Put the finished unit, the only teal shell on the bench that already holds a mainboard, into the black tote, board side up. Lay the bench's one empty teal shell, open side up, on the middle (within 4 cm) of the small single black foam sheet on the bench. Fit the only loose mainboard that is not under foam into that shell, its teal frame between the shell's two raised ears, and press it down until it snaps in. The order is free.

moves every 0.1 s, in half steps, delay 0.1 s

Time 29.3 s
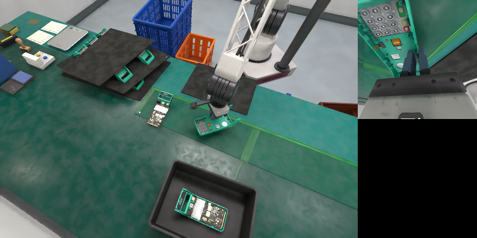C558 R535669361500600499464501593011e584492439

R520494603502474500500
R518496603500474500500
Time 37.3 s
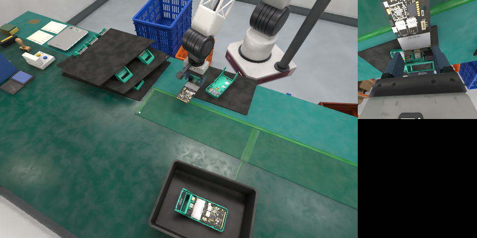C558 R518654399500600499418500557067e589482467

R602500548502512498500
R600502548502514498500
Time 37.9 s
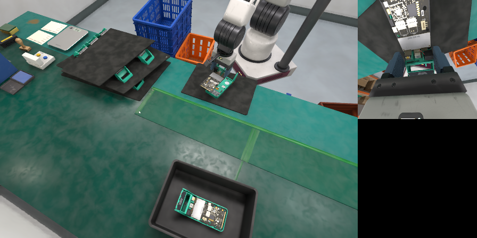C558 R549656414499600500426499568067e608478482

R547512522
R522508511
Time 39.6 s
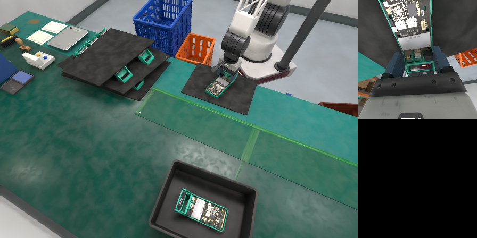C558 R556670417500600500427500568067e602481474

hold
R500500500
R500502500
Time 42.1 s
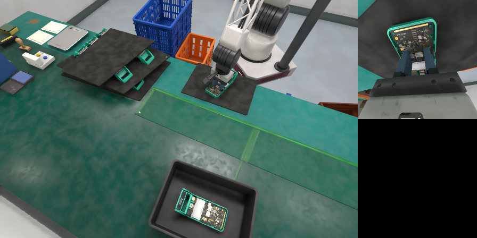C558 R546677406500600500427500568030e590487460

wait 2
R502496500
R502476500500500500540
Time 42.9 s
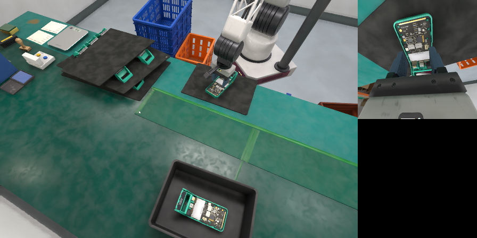C558 R546663406500600500427500568066e600481471

R500410500500500500529
R500418500
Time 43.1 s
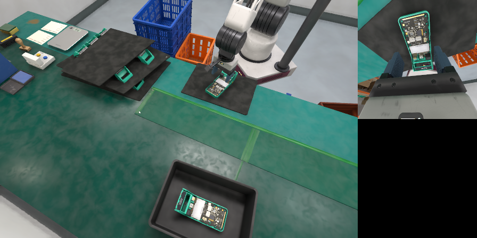C558 R546653406500600500427500568084e606478479

R500438500
R500458500
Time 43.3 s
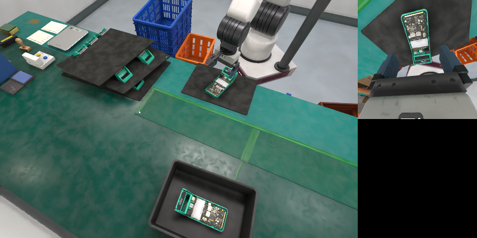C558 R546646406500600500427500568094e611477485

R500478500
hold
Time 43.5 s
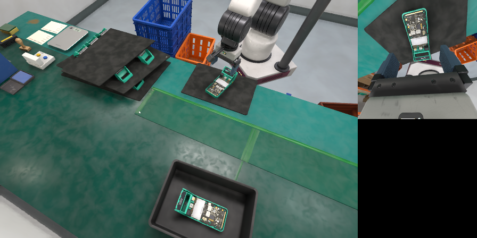C558 R546643406500600500427500568094e612476487

R500500500
hold
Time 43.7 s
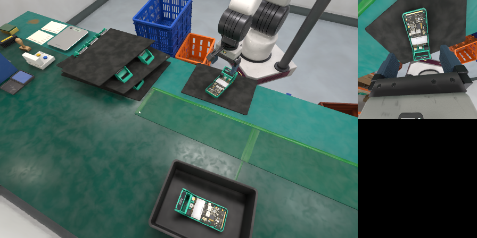C558 R546643406500600500427500568094e612476487

hold
hold
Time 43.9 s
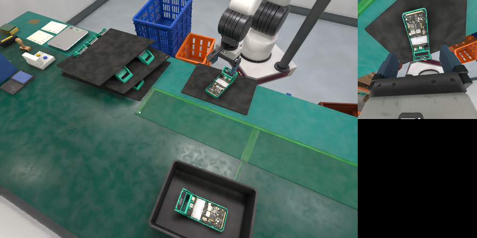C558 R546643406500600500427500568094e612476487

hold
hold
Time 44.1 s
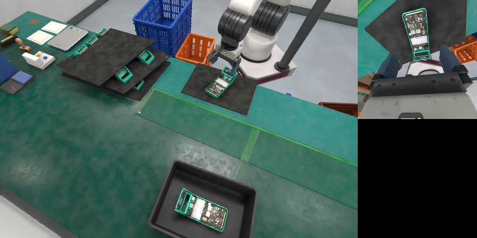C558 R546643406500600500427500568094e612476486

hold
hold
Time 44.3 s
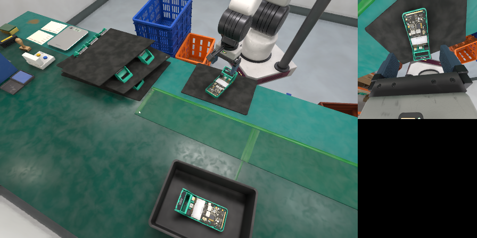C558 R546643406500600500427500568094e612476487

done
